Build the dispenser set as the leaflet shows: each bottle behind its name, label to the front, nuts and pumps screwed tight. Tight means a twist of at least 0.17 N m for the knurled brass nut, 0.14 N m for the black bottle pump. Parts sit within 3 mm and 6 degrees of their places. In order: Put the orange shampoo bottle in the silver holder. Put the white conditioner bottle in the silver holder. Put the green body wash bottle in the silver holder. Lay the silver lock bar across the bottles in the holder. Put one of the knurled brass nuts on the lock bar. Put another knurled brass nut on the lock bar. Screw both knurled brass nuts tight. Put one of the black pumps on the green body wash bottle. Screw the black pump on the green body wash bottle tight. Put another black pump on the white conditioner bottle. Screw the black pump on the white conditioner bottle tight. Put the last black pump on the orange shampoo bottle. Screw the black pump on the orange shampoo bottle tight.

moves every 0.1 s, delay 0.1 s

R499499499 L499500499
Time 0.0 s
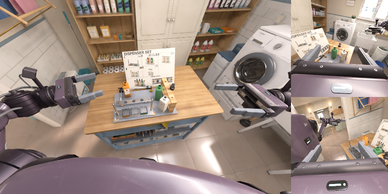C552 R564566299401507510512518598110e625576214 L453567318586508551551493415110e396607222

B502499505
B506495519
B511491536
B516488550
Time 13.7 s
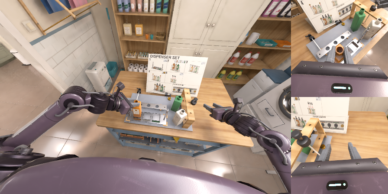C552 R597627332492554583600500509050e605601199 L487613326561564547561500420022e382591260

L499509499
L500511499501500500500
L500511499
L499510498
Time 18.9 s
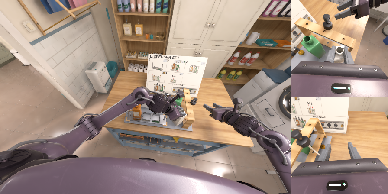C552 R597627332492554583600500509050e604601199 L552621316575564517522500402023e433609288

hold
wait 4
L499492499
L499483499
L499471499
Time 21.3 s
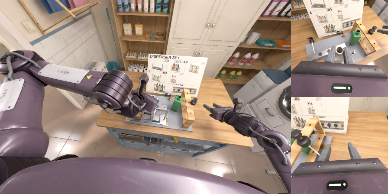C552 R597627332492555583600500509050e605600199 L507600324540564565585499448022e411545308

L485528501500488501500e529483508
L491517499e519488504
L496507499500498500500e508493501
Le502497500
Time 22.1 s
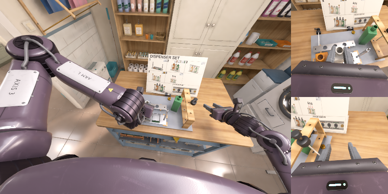C552 R597627332492554583600500509050e605601199 L501612325530564571592500461022e423538312

Le503496500
L499501498500499500500e507492500
L500504498e511493501
L500506498e511495501
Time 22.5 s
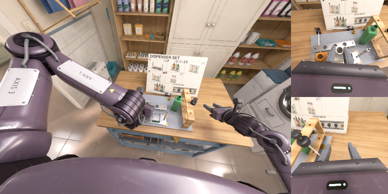C552 R597627332492554583600500509050e605600199 L502612325529564571592500462022e425536312

L499509498e509497501
L498511498500500500500e508499501
L499511498e507500501
L499510499500500500500e506500501
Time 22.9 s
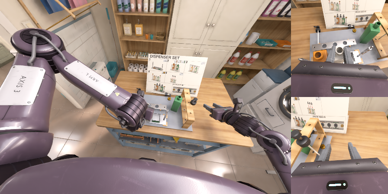C552 R597627332492555583600500509050e604600199 L502617324528564571593501462022e429534312

L499506499e505501501
L499503498e500500500
Le499501500
hold
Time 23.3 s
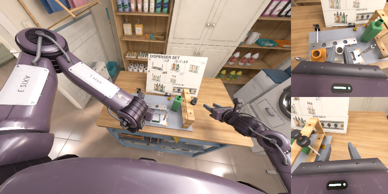C552 R597627332492554583600500509050e604600199 L502620324528564571593501462022e431534313

hold
L499499499500500500524
hold
hold
hold
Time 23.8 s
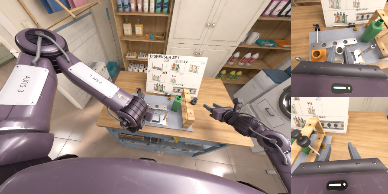C552 R597627332492554583600500509050e605600199 L502620325528564571593501462022e431534313

hold
hold
hold
hold
R497496500500498500497 L499496498
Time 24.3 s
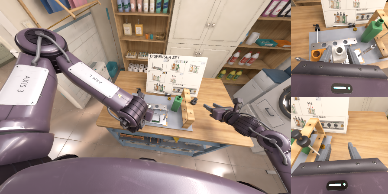C552 R597627332492554583600500509050e605601199 L502620325528564571593501462046e431534313

R494492500498495500500 L499491498e502488497
R490484501496490499500 L496483500500501500500e492481493
R484474502494483498500 L491476504500502500500
R481469502493479498500 L482475509500504500504e448484479
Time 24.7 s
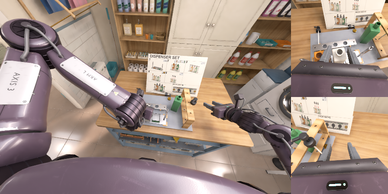C552 R593622333483558580598500521047e609598203 L500614325529564571592501461046e429530311

R481470502493480498500 L474480514500505500500e428492468
R481472502493481497500 L470484516500506499500e420507458
R484477501495484497500 L473487514500507499500e432514456
R486485500496487498500e516464521 L478490511500506499500e451517462
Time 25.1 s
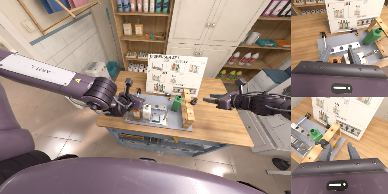C552 R586609334463567565587499550047e623583217 L490606331534564568589501455050e401527297

R488490500496489498500e513464519 L482492510500505500500
R490490501497489498500e508474521 L482492511501505500500
R488491501497489498500e502492524 L480492512501505500500
R481494502497487497500e496510533 L476492512500506500500
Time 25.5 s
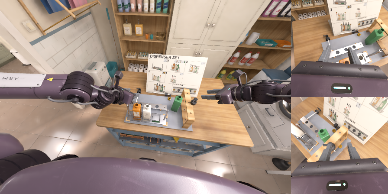C552 R580605335455571554577500564047e628569226 L481603337540564566585500448050e382534281

R474497504497485496500 L472490514500506500500e478528465
R471499505496483495500 L470490515500506500500e482529466
R468503505496480494500e486507550 L464493511500508500500e486525462
R465509506496477493500e487491549 L459494505500509500500e487525457
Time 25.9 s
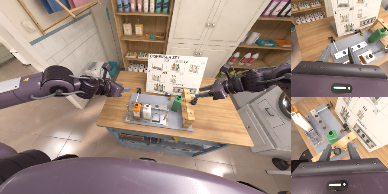C552 R569604337449577537559500581047e625574242 L469599343546564561580500439050e373545265

R466515505496476492500e487482547 L455498495500509500500e491529454
R468520504497476492500e484480546 L454502486500510500500
R476518503498481493500e485483535 L463503485500508499500
R485513502499488495500e489487523 L476502489500505500500
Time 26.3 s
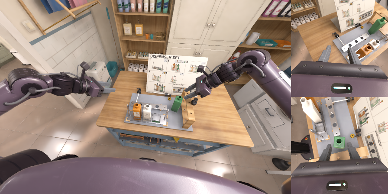C552 R555612340449585514526500597047e619568262 L450598340555564554570500429050e369559243

R494507500499494498500e494492512 L489501494
R500502499500498500500e497498506 L498500498
hold
hold
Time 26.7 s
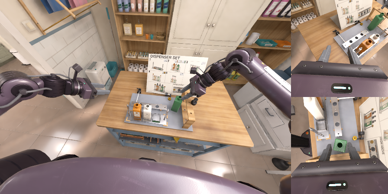C552 R552615340451587509518500598047e616565268 L445599339556564552568500427050e370563237

hold
L500500498500501500500
R500500499
R499502499
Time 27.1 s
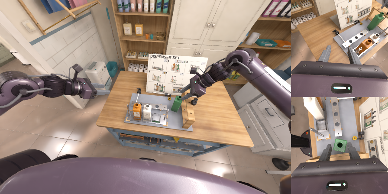C552 R552615340451586509518500598047e617565268 L445599339557564552567500426050e370563237

R499505499e499498503
R498509499500501500500e500498501
R497511500e500498500
R497512500e499500501
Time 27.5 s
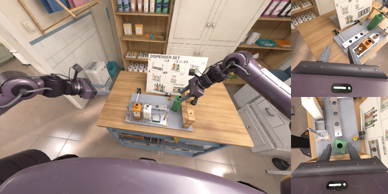C552 R551618341451586509519500598047e617564268 L445599339557564552567500426050e369563237

R498510499e499501501
R499507499e500497500
R499503499
R500501499
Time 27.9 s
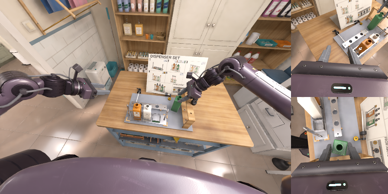C552 R550622341451586509519500598047e617564268 L445599339557564552567500426050e369563237

hold
hold
R500499498500501500460
R500499498500501500460
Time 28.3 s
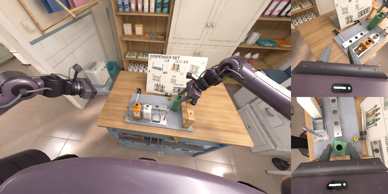C552 R550622341451586510519500598047e617563268 L445599339557564552567500426050e369563237

R500499499500500500460
hold
R501500499
R501500499500500500463
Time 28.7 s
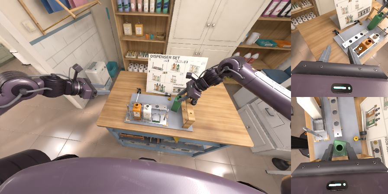C552 R550622341451587510519500598030e617564268 L445599339557564552567500426050e369563237

hold
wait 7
R501499497
hold
hold
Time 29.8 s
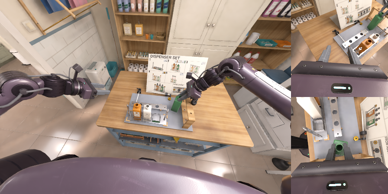C552 R550622341451587510520500598022e617564268 L445599339557564552567500426050e370563237

hold
R500495499
R499491499e500491502
R493485498501504500500e502488500
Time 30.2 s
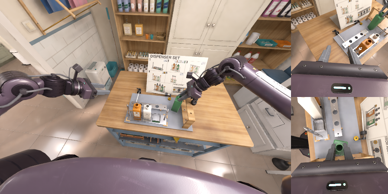C552 R550621341451587509520500598022e617563268 L445599339557564552567500426050e369563237

R486481498501510500500
R474482497500520500500
R463485496500528500500
R457486496501532500500 L500499499
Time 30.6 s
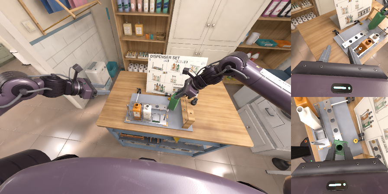C552 R541614340455587520541500591022e618560267 L445599339557564552567500426050e369563237

R456487495500535500500
R461490490500536500500e476488531
R467494483500535500500e472472533
R477498474500533501500e472466530
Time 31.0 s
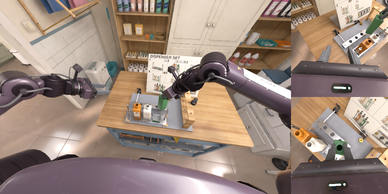C552 R523610336472587541582500558022e611559277 L445599339557564552567500426050e370562237

R486502466500531501500e467464527
R492504468500526500500e467466523
R496505476500519500500e471474517
R499505486500511500500e482482509
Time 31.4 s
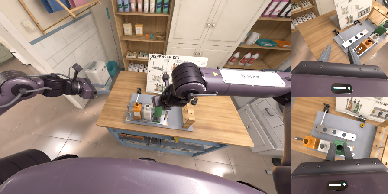C552 R517611324490586549598500519022e597544289 L445599339557564552567500426050e370563237

R501504495e492490503
R501502498e497497501
Re500499500
hold
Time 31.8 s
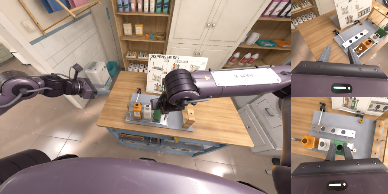C552 R516613322494587550599500513022e592538291 L446599339557564552567500426050e370562237

hold
R501499499500506500500e492492503
R501499499500512500500e480482506
R501499499500521500500e466471508
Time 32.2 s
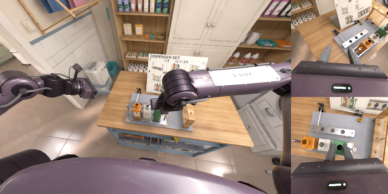C552 R516613322496587550600500507022e590536291 L445599339557564552567500426050e370562237

R502499499500530500500e452462506
R502499498501535500500e445459501
R502499497501536500500e444464496
R503499498501537501500e447468491
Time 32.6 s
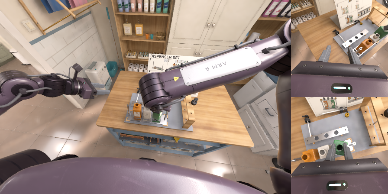C552 R517613321519586546592500462022e571521293 L445599339557564552567500426050e370562237

R503499498500538501500e450473487
R503499497500537501500e453480485
R502499497501537500500e457486485
R501499497501535500500e466497492
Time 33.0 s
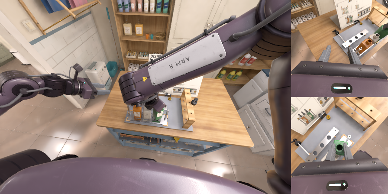C552 R518613321541586529556501417022e549509288 L446599339557564552567500426050e370562237

R501499497500532501500
R502500498500524501500
R502500498500515500500
R502499498500507500500
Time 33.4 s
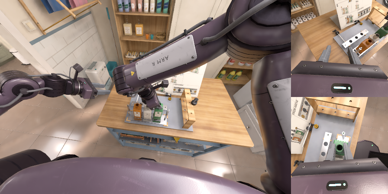C552 R518613321549587509516501401022e540510287 L446599339557564552567500426050e370562237

R501499498
hold
hold
R501500499
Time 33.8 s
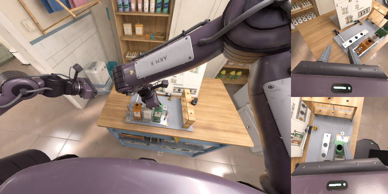C552 R518613320550587507513501401022e540511288 L446599339557564552567500426050e370562237

R501502499500499500500
R501504499
R500506498500499500500
R500509498e494504501
